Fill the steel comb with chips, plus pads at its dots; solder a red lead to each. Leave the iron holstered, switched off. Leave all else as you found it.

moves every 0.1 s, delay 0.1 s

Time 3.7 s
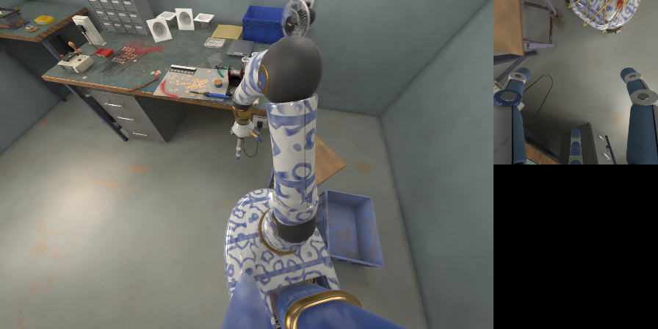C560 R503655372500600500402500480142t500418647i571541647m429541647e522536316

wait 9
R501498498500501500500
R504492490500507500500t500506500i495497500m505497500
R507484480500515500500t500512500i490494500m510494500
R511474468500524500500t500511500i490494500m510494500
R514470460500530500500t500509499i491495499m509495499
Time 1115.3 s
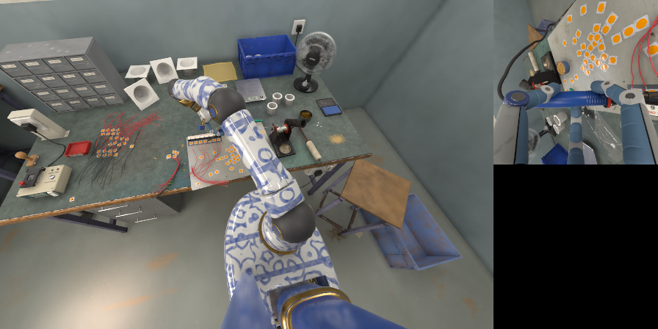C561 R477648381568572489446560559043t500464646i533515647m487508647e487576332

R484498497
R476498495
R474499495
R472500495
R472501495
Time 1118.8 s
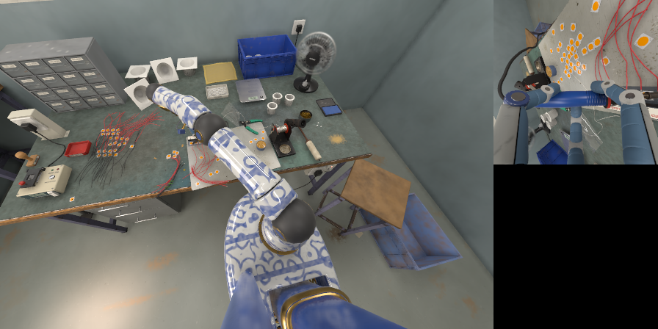C561 R457650377568573489446560559043t500464646i533515647m487508647e473594329

hold
hold
hold
hold
hold
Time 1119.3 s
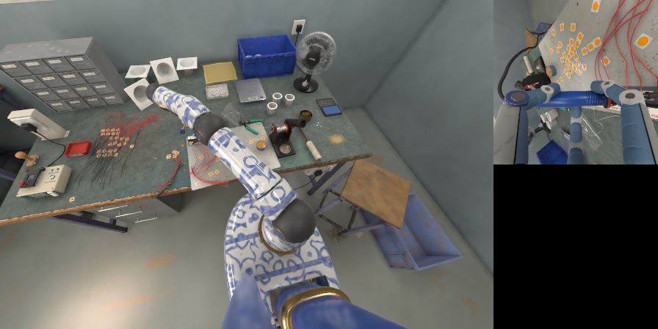C561 R457650377568573489446560559043t500464646i533515647m487508647e473594329

hold
hold
hold
hold
hold
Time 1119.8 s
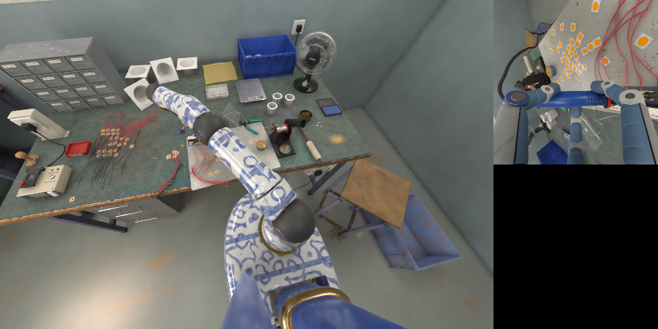C561 R457650377568573489446560559043t500464646i533515647m487508647e473594329

hold
hold
hold
hold
hold
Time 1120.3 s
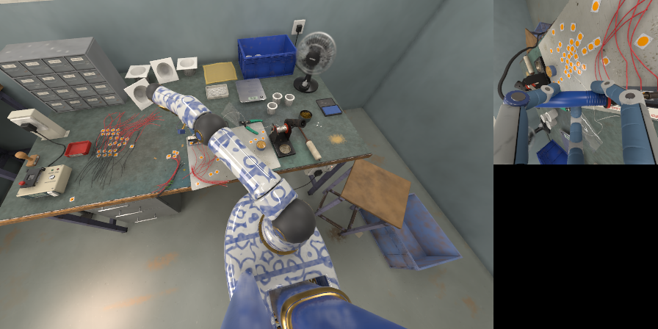C561 R457650377568573489446560559043t500464646i533515647m487508647e473594329

hold
hold
hold
hold
hold
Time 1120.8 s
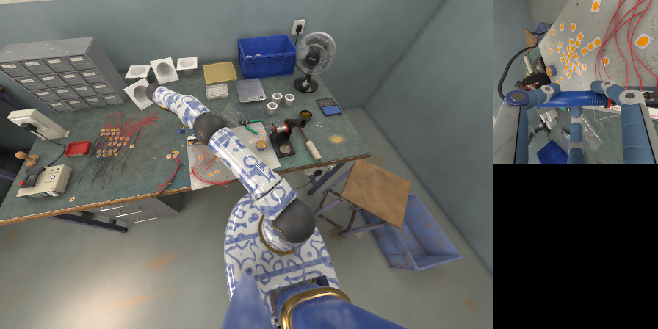C561 R457650377568573489446560559043t500464646i533515647m487508647e473594329

hold
hold
hold
hold
hold
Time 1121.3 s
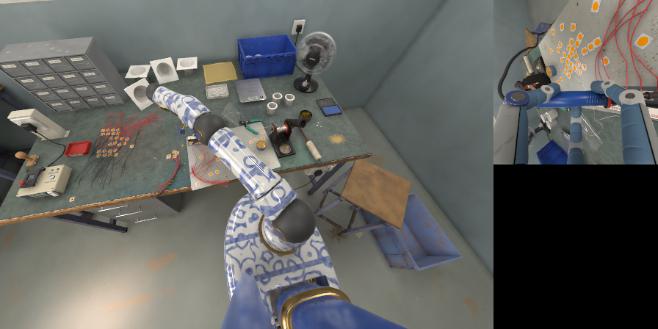C561 R457650377568573489446560559043t500464646i533515647m487508647e473594329

hold
hold
hold
hold
hold
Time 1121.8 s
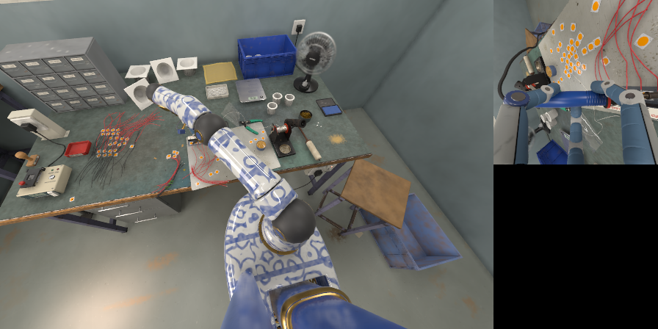C561 R457650377568573489446560559043t500464646i533515647m487508647e473594329

hold
hold
hold
R500498500
R500497500
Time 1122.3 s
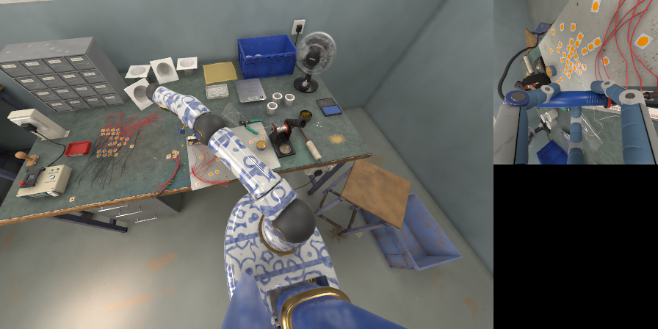C561 R457650377568573489446560559043t500464646i533515647m487508647e473594329

R503496500
R506495500
R506496500
hold
hold
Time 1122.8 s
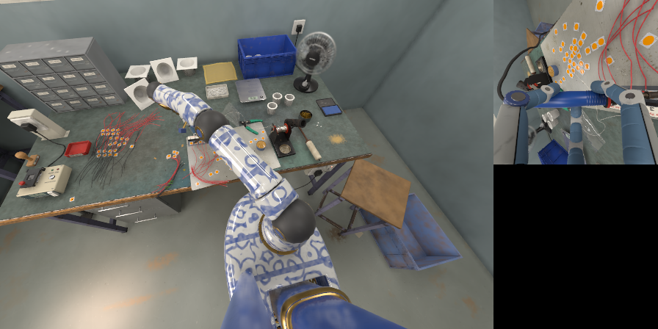C561 R458649378568572489446560559043t500464646i533515647m487508647e474591329

R500500500
hold
hold
hold
hold
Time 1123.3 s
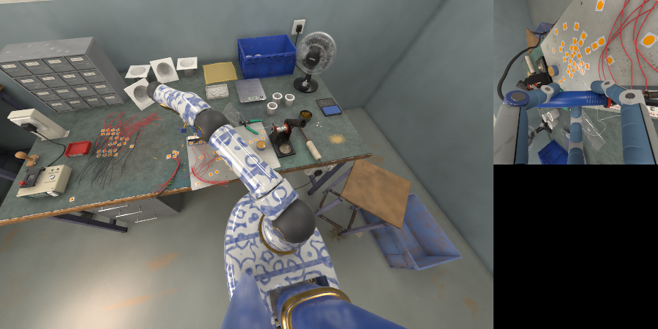C561 R458649378568572489446560559043t500464646i533515647m487508647e475591329

hold
R511493494500506502500
R525487488501512503500e530457505
R542481483501515502500e542446505
R553480481500516500500e545447501
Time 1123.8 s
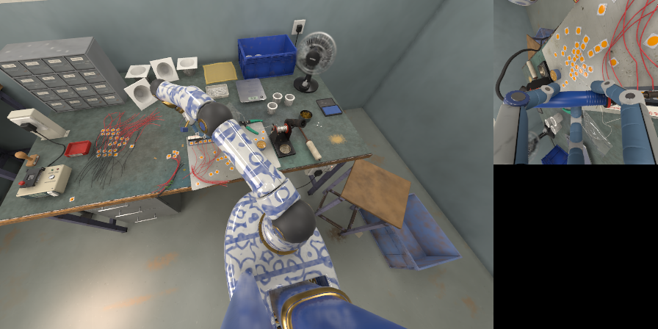C561 R463647375566574485450558564043t500464646i533515647m487508647e480583330

R560480482499516498500
R563482484498515497500
R563486485498515497500
R564490483498516498500
R564495479499520500500
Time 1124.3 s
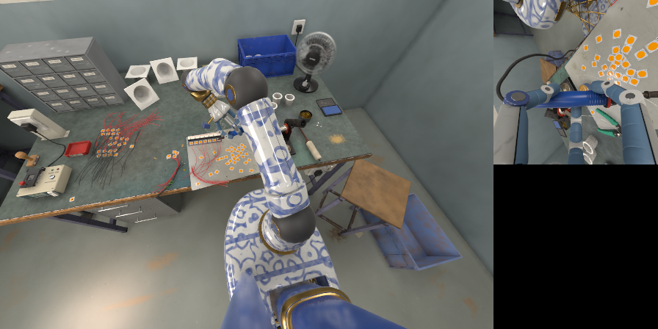C561 R493638366561572467469560574043t500464646i533515647m487508647e501560329

R563499475500524501500
R561503474501528501500
R559506474501529501500
R550509482499525500500
R538510490497518498500
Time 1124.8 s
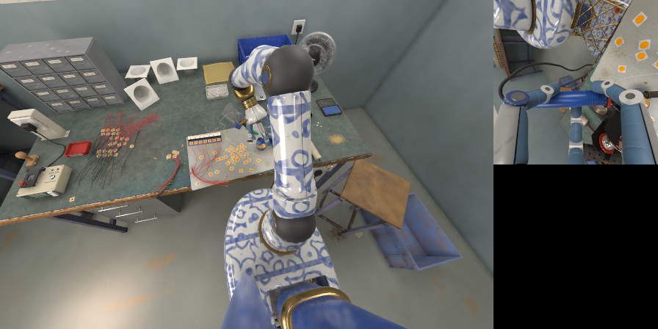C561 R524639353541573446502559581043t500464646i533515647m487508647e520548323

R521507497497509498500
hold
R501500500
R499500500500500500500
hold
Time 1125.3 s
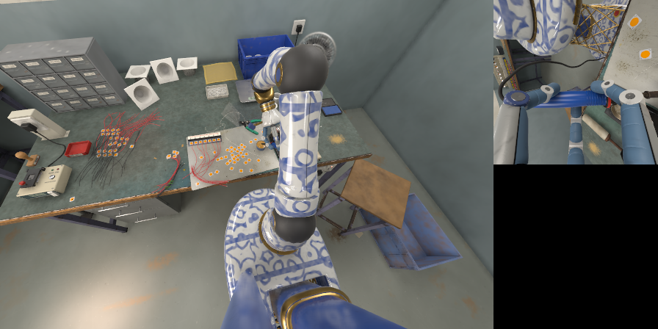C561 R534641350533571437517561578043t500464646i533515647m487508647e525549325

hold
hold
hold
hold
hold
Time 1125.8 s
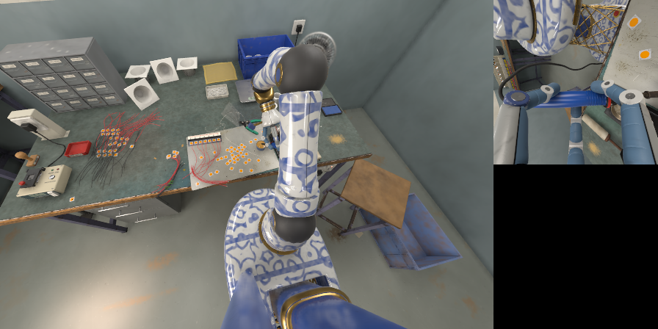C561 R534642350533571437517561578043t500464646i533515647m487508647e525549325

hold
hold
R500502501
R500505501
R500505501
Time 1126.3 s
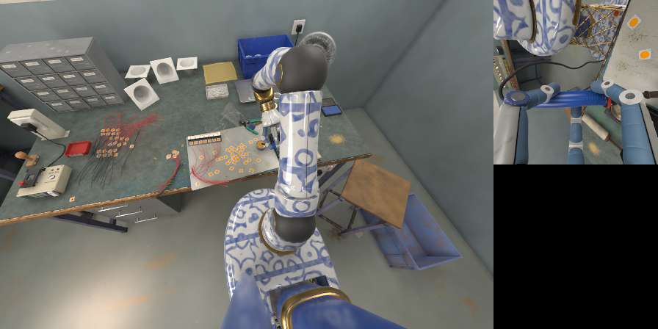C561 R534642350533571437517561578043t500464646i533515647m487508647e525549325

R500503500
hold
hold
R500500500
hold
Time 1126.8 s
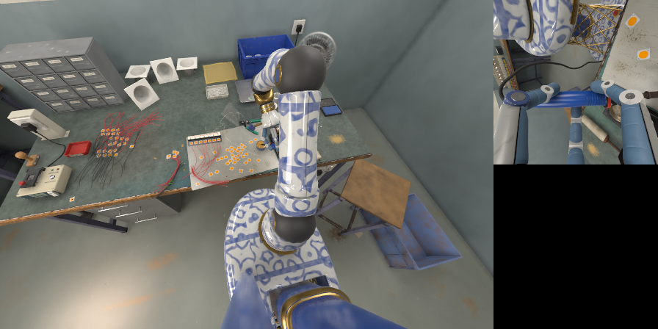C561 R534644350533571437517561578043t500464646i533515647m487508647e525550326

hold
hold
hold
hold
hold
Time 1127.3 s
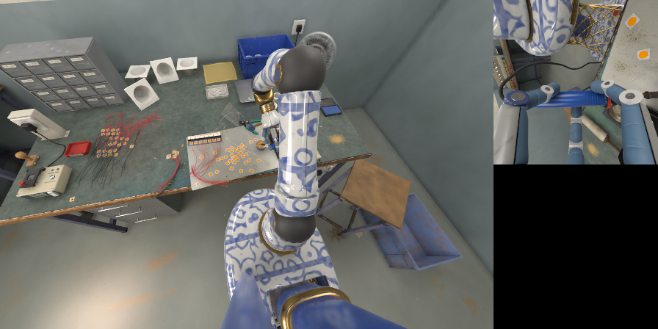C561 R534644350533571438517561578043t500464646i533515647m487508647e525550326

hold
hold
hold
hold
R501493498
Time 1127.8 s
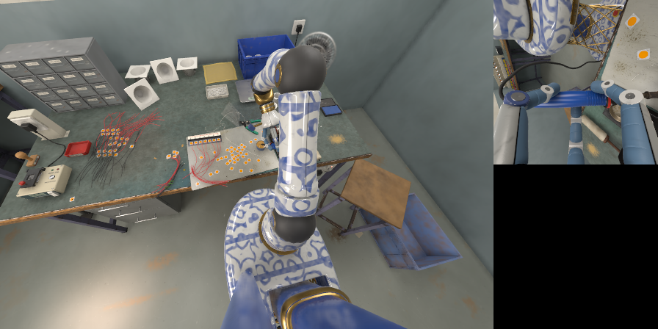C561 R534644350533571438517561578043t500464646i533515647m487508647e525550326

R504487494
R511490483
R517498473
R520507469
R518513472
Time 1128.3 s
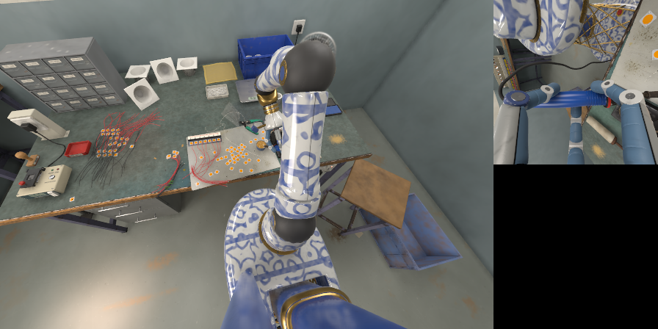C561 R537641345533571438517561578043t500464646i533515647m487508647e527545320

R512518482
R506519491
R502514497
R500508499
hold
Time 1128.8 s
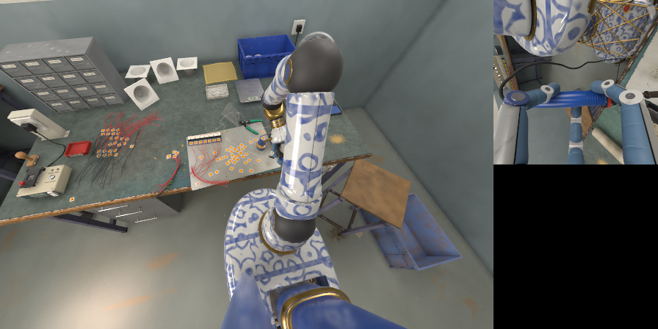C561 R543649335533571437517561577043t500464646i533515647m487508647e528545320

R500501500
hold
hold
hold
hold
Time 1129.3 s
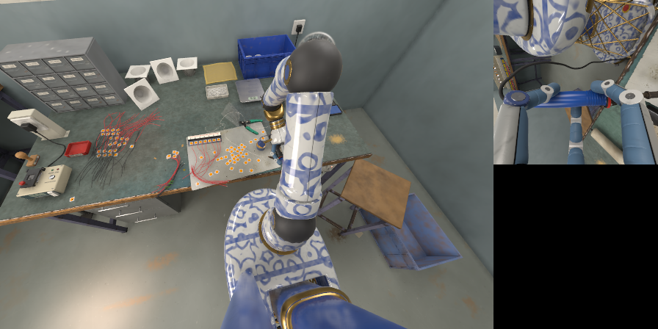C561 R543650335533571437517561578043t500464646i533515647m487508647e528545320

hold
hold
hold
hold
hold
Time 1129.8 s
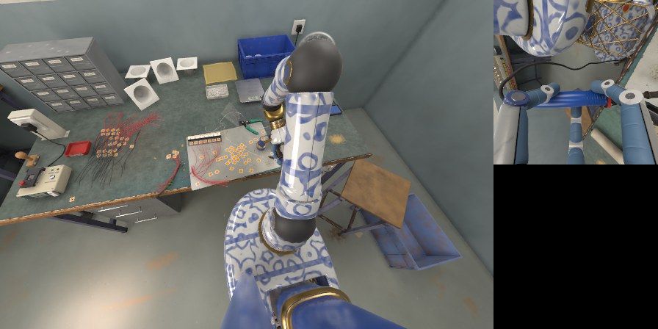C561 R543650335532571438517561578043t500464646i533515647m487508647e528545320

hold
hold
hold
hold
hold
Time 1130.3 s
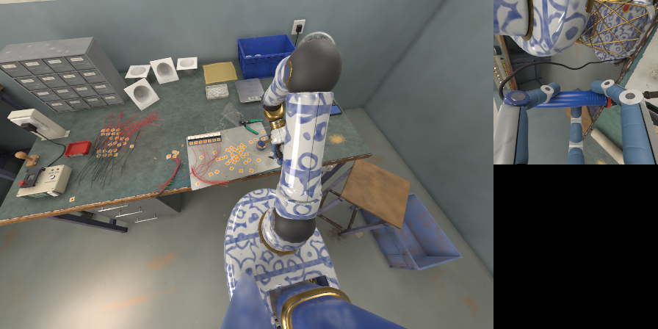C561 R543650335533571438517561578043t500464646i533515647m487508647e528545320

hold
hold
hold
hold
hold
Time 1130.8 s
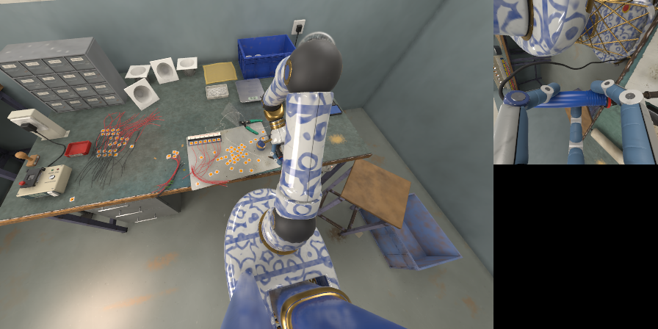C561 R543650335533571438517561578043t500464646i533515647m487508647e528545320

hold
hold
R500498501500499500500
R498488502502495501500
R494478504504490502500
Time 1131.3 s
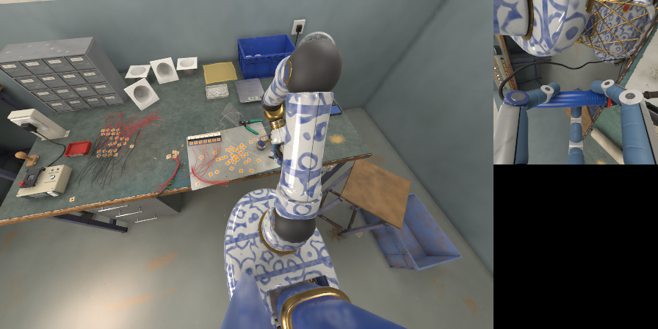C561 R543650335533571438516561578043t500464646i533515647m487508647e528545320

R481475512502485502500
R466479522500482500500
R457485529498482498500
R455489529498484498500
R455493528498485499500e481516517
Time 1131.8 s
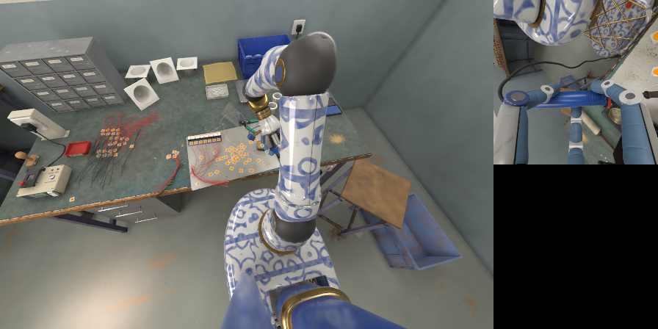C561 R531639344546573450495559581043t500464646i533515647m487508647e522542316

R455495528499485499500
R455498528500485499500
R455501528500485500500
R456505528501484502500
R457509528501484503500
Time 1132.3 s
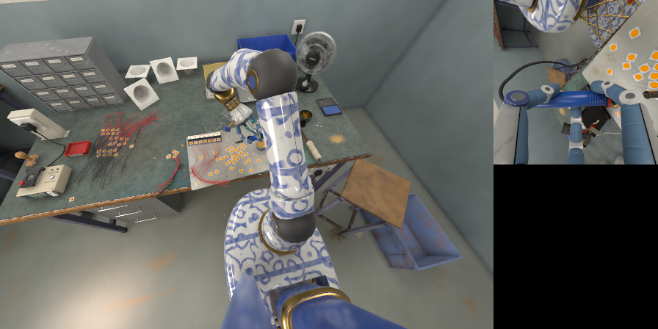C561 R508637359560571463474561575043t500464646i533515647m487508647e510552324

R457513528502484503500
R457515527502484503500
R457516526501485503500
R458516525500486501500
R464515521500489498500
